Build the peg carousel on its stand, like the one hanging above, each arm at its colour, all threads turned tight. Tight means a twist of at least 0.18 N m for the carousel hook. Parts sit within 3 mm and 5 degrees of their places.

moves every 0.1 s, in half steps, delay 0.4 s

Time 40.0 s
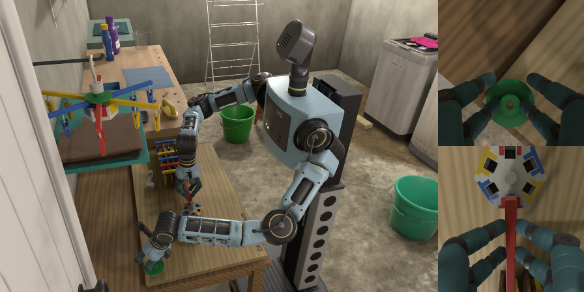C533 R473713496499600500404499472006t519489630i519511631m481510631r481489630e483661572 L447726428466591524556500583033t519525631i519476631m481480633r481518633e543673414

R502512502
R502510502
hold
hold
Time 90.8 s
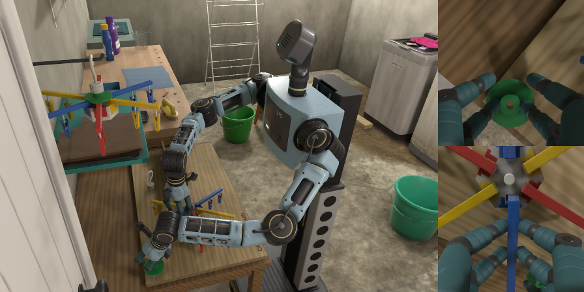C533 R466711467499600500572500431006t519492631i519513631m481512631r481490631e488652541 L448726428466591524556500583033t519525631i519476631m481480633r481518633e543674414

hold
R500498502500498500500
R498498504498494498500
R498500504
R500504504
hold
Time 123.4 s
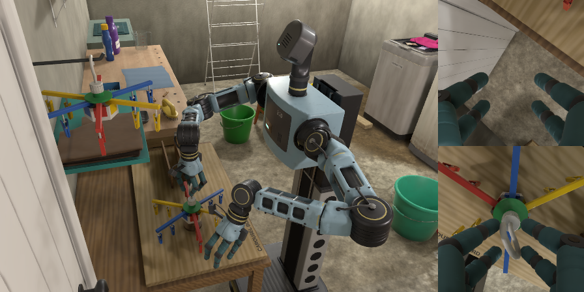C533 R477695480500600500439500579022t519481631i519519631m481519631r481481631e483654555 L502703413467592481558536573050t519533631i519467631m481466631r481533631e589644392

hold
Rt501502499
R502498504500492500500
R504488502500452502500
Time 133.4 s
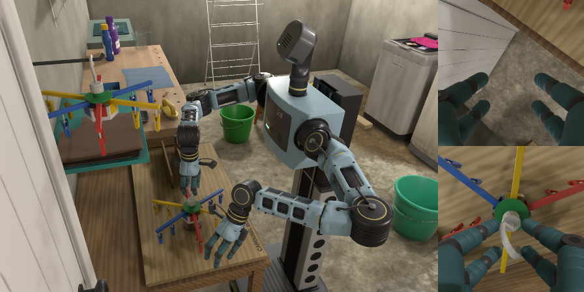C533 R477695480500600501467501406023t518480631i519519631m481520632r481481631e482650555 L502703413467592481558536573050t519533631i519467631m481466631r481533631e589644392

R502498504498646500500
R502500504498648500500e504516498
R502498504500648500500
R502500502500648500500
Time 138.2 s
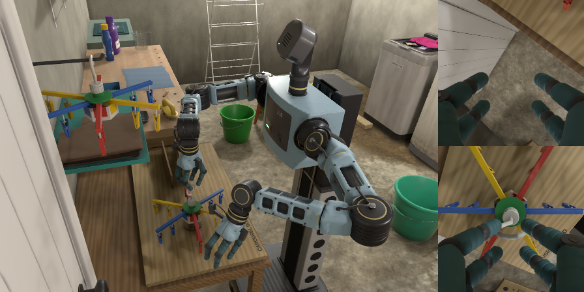C533 R477690480500600501570499571018t518483631i519518631m481517631r481483631e481642556 L502703413467592481558536573050t519533631i519467631m481466631r481533631e589643392

R502506502500596502500t500501500i500499500m500499500r500501500e500502498
R502500502500578500500t500505498i500491497m500491497r500509497
R502500502500558500500t500511495i500483492m500483492r500518491
R502498502500548500500t500514493i500479489m500479489r500522488
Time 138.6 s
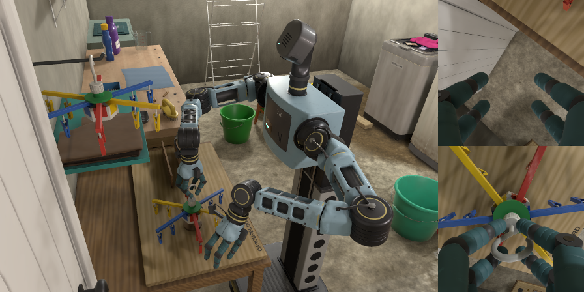C533 R477698479500600500584500555009t518488631i519513631m481512631r481489631e481647556 L502703413467592481558536573050t519533631i519467631m481466631r481533631e589643392

R502498502500546500500t500510495i500484491m500484491r500518490
R502498502498550500500t500503499i500493497m500493497r500509496
R502500502498576500500t500497502i500502501m500502501r500500499 L502498502
R502500504500606500500r500499500
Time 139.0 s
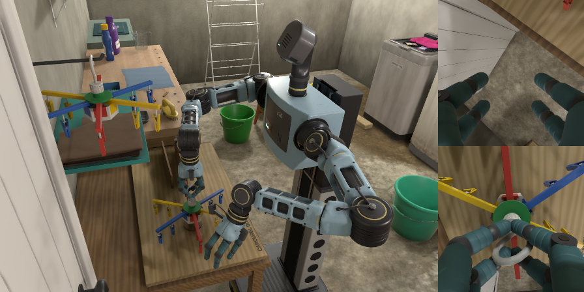C533 R477699479500600500600500509000t518494628i519506628m481505629r481494629e481647556 L502703413467592481558536573050t519533631i519467631m481466631r481533631e589644392

R502500504500628500500
R502498502500636500500t500501499i500498499m500498499r500503499e502506496
R502500502500638500500t500505497i500493497m500492496r500509496
R502500502500632500500t500506497i500492496m500491495r500510495
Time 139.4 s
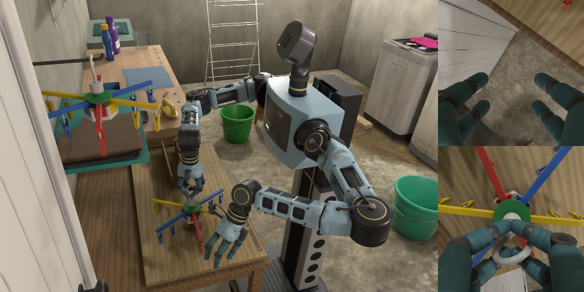C533 R477699479500600500597500478000t518493630i519507629m481507629r481493630e481648556 L502703413467592481558536573050t519533631i519467631m481466631r481533631e589644392

R502500502500594500500t500502500i500496499m500495498r500505498
R502498502500552500500t500499501i500501501m500501500r500500501
Rr500500501
Rt500497501i500504502m500504502r500495502
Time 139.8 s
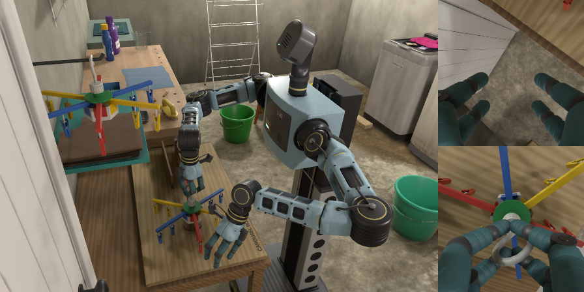C533 R477699479500600500545500411000t518493629i519506629m481506629r481494629e482650556 L502703413467592481558536573050t519533631i519467631m481466631r481533631e589644392

Ri500504502
Ri500504502
R500500502500502500500m500501501r500497501
R500500502500518500500i500503501
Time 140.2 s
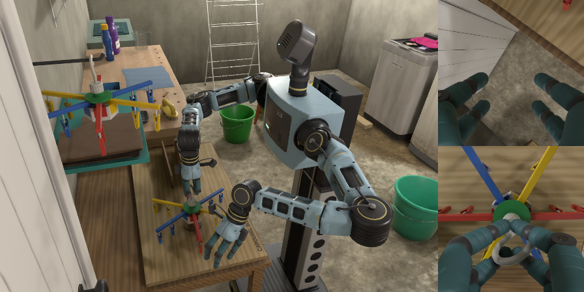C533 R477699479500600500524500403000t518492630i519507630m481508630r481493630e482651556 L502703413467592481558536573050t519533631i519467631m481466631r481533631e589644392

R500500504498534500500i500502501m500499500r500499500
R500500504498548500500t500501500r500501500
R500500504498552502500
R502500502500554500500
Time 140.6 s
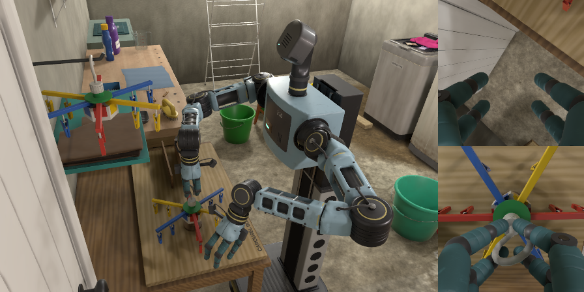C533 R477699479500600500522500402004t518490631i519510631m481511631r481489632e482651555 L502703413467592481558536573050t519533631i519467631m481466631r481533631e589644392

R502500502500554500500
R502500502500554500500i500500501r500501500
R502500502500554500500i500499500e500498498
R502500502500552500500
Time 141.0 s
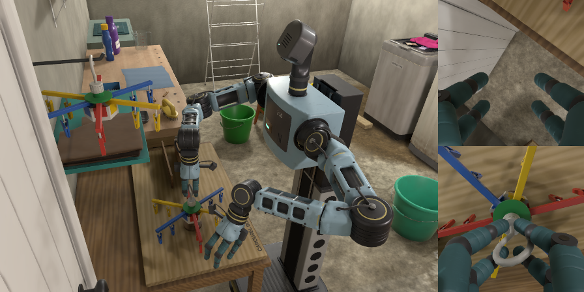C533 R477699480500600500493500400004t518491631i519511632m481510631r481490631e482652556 L502703413467592481558536573050t519533631i519467631m481466631r481533631e589644392

R500500502500552500500
R500500502500554500500i500500499r500501499
R500500502500554500500i500500499
R502500504500554500500
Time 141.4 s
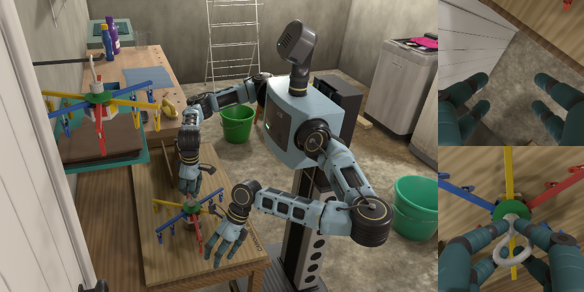C533 R477699479500600500466500406003t518491631i519510632m481510631r481490632e482653556 L502703413467592481558536573050t519533631i519467631m481466631r481533631e589644392

R502500504500554500500
R502500502500554500500r500501500
R502500502500554500500
R500500502500554500500r500501500
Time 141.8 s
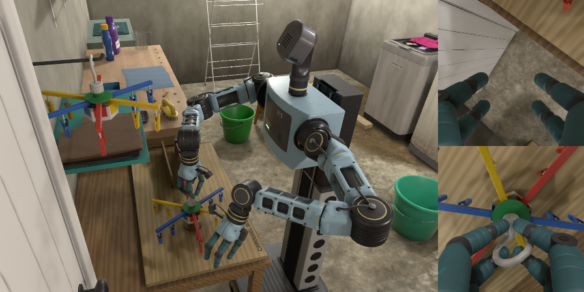C533 R477699479500600500439500421003t518491631i519510631m481510631r481490631e483653555 L502703413467592481558536573050t519533631i519467631m481466631r481533631e589644392

R500500502500554500500
R500498502500554500500
R502498502500554502500
R502500502500554502500i500500501
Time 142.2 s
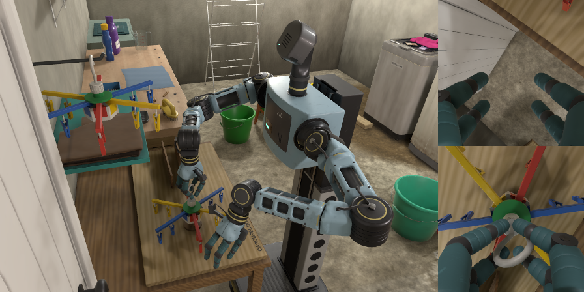C533 R477699479500600500417500444003t518491631i519510631m481510631r481490631e483655555 L502703413467592481558536573050t519533631i519467631m481466631r481533631e589644392

R502500504500552500500
R502500504500544500500
R502500502500532500500
R502498502500488500500i500501500
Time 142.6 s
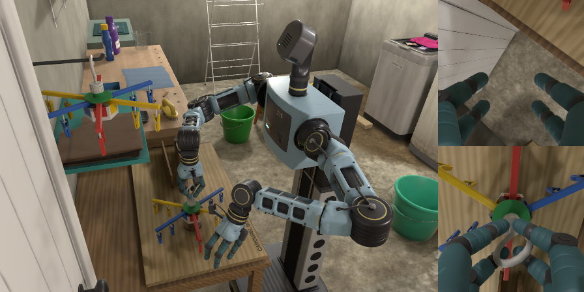C533 R477699479500600501403500475002t518491631i519509631m481510631r481490631e484657555 L502703413467592481558536573050t519533631i519467631m481466631r481533631e589644392

hold
hold
hold
hold
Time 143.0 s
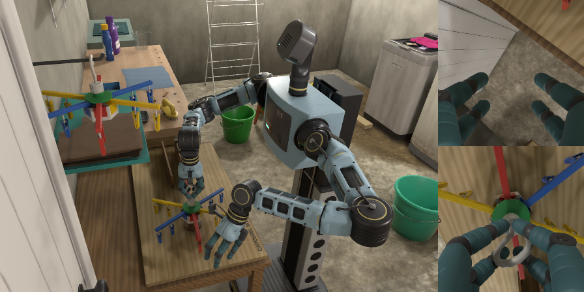C533 R477699480500600501400500494002t518491631i519509631m481510631r481490631e484658554 L502703413467592481558536573050t519533631i519467631m481466631r481533631e589644392

R500500502498516500500r500502499
R500500502498530500500
R500500502498528500500
hold
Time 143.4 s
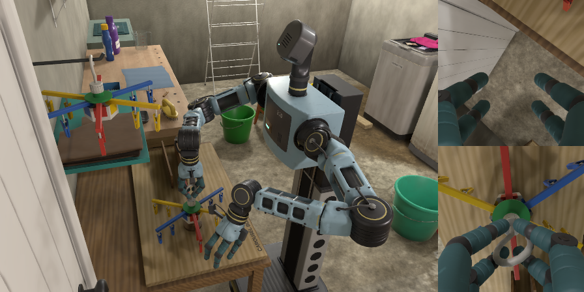C533 R477699480500600501401500483003t518491631i519510631m481510631r481490631e484657554 L502703413467592481558536573050t519533631i519467631m481466631r481533631e589644392

hold
R502500502500504500500
hold
Rr500501500
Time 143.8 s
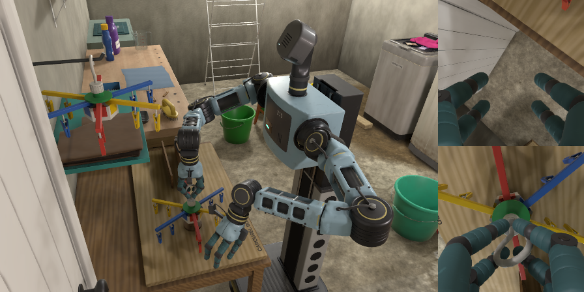C533 R477699479500600500400500495003t518491631i519510631m481510631r481491631e484658555 L502703413467592481558536573050t519533631i519467631m481466631r481533631e589644392

hold
R500500504498492500500
R500500504498474500500
R500500504498450500500
R500498504500428500500
R502498502500412500500
R502498502500404500500
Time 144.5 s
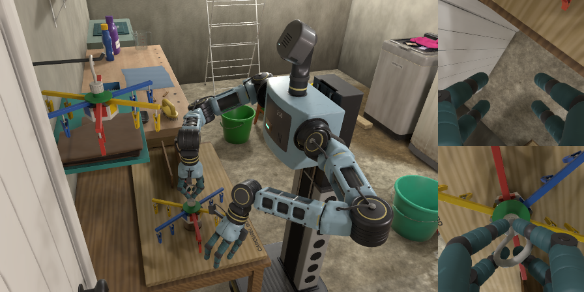C533 R477699479500600500400500495003t518491631i519510631m481510631r481491631e484658555 L502703413467592481558536573050t519533631i519467631m481466631r481533631e589644392

R502500502500408500500r500499500e494480502
R502500502500420500500
R502498502500442500500
hold
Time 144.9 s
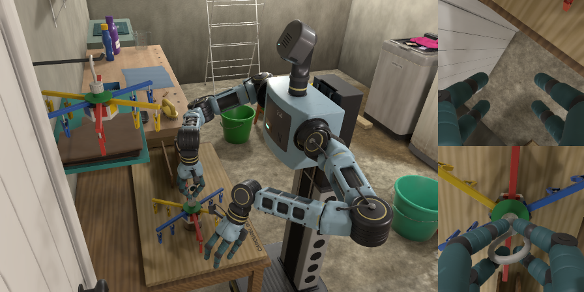C533 R477699480500600500412500453003t518491631i519510631m481510631r481491631e484657555 L502703413467592481558536573050t519533631i519467631m481466631r481533631e589644392

hold
R502498504500496500500t500499501
hold
hold
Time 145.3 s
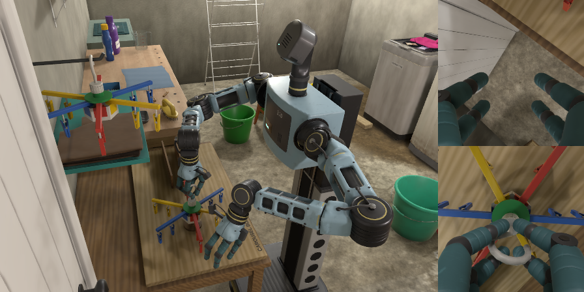C533 R477699480500600500438500422003t518491631i519510631m481510631r481490631e483654556 L502703413467592481558536573050t519533631i519467631m481466631r481533631e589644392

R500494502498518500500t500493500i500506500m500506500r500494500
R500486502498532500500t500481499i500517500m500518500r500482500
R502478502500532500500t500476499i500522500m500522500r500478500
R502468504
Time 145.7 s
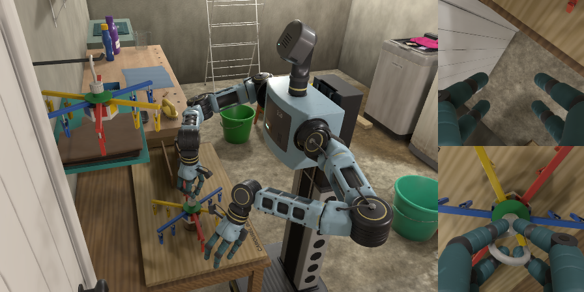C533 R477699480500600500442500418004t518490631i519510631m481510631r481490631e483654556 L502703413467592481558536573050t519533631i519467631m481466631r481533631e589644392

R501446508500506502500t500493500
R499424518e487450513
R491414543495498508500m500502500e479430543
R485416571495498512500e477426572
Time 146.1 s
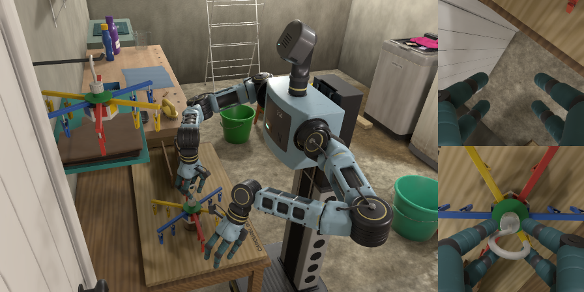C533 R477697480500600500431500427040t518470631i519526632m481527631r481473631e483654555 L502703413467592481558536573050t519533631i519467631m481466631r481533631e589644392

R478438605493496520500e482454613
R474460630490496523500e492476636
R469480644490494525500
R469494650490494525500
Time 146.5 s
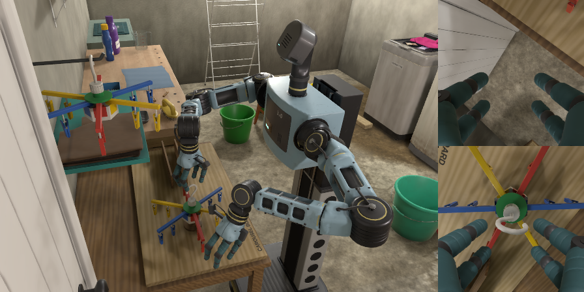C533 R477687482499600499431498428050t518466631i519533631m481532631r481467631e481647558 L502703413467592481558536573050t519533631i519467631m481466631r481533631e589644392

R469504652490494525500
R469512648490496527500
R472524634492496525500
R478536613494496522500
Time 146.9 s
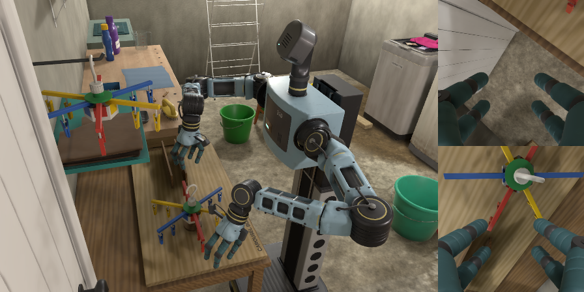C533 R471678504484598492434483427050t518467631i519533631m481533631r481467631e480642586 L502703414467592481558536573050t519533631i519467631m481466631r481533631e589644392

R486538579
R492530548499498508500
R496518524
hold
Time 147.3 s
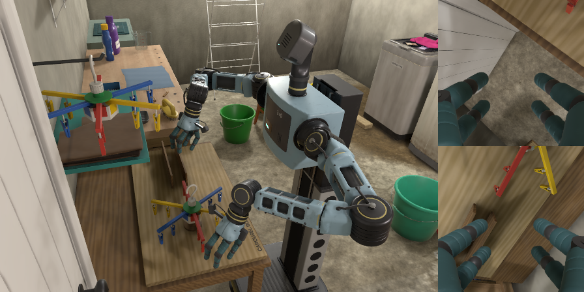C533 R466679525471595485439470427050t518467631i519533631m481533631r481467631e488643607 L502703414467592481558536573050t519533631i519467631m481466631r481533631e589643392

hold
hold
hold
hold
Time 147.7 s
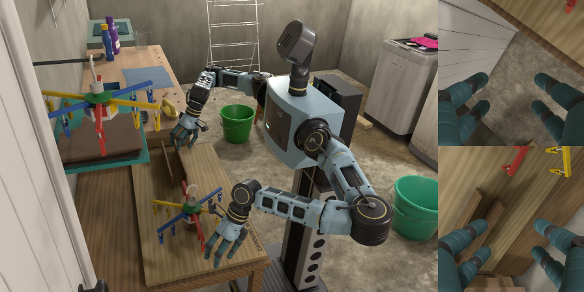C533 R464685535465592483442465426050t518467631i519533631m481533631r481467631e496644619 L502703414467592481558536573050t519533631i519467631m481466631r481533631e589644392

hold
hold
hold
hold
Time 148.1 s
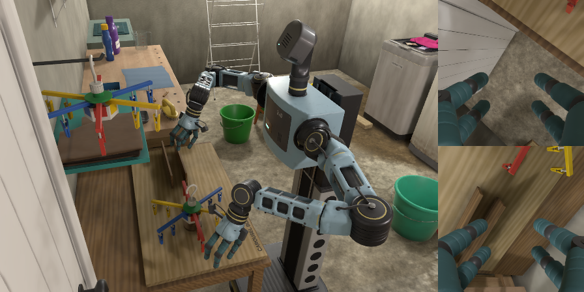C533 R464685536465592484442465426050t518467631i519533631m481533631r481467631e496644619 L502703414467592481558536573050t519533631i519467631m481466631r481533631e589644392

hold
hold
hold
hold
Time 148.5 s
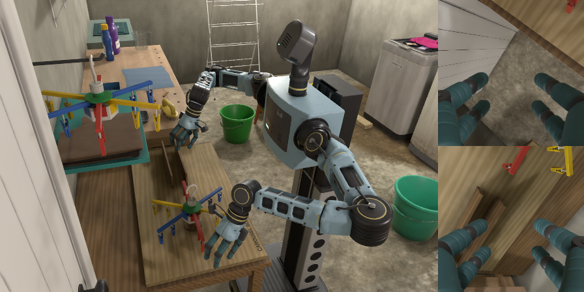C533 R464685536465592484442465426050t518467631i519533631m481533631r481467631e496644619 L502703414467592481558536573050t519533631i519467631m481466631r481533631e589644392

done
